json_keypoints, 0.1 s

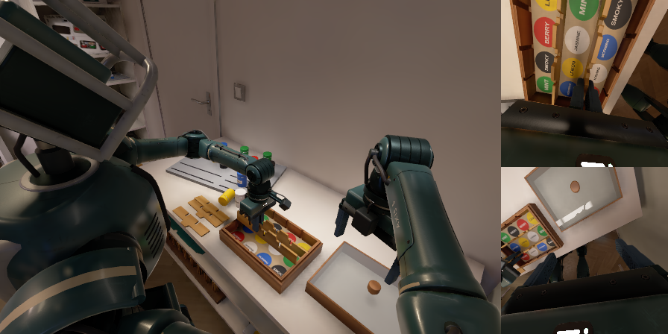R 475 -249 1117, 0 0 -100, 0 -100 0, 110. L 425 57 931, 0 1 -100, -96 -26 0, 6. Base. Camera 127 -414 1500, 42 74 -53, 88 -48 2
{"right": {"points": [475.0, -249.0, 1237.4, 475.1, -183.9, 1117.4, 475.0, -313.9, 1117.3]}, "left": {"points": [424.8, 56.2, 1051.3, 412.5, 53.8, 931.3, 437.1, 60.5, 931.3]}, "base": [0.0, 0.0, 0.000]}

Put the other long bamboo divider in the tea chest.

{"right": {"points": [475.1, -249.0, 1237.3, 475.1, -183.9, 1117.4, 475.1, -313.9, 1117.3]}, "left": {"points": [425.1, 57.2, 1046.3, 415.6, 55.4, 926.3, 434.9, 60.7, 926.3]}, "base": [-0.2, 0.1, 0.000]}
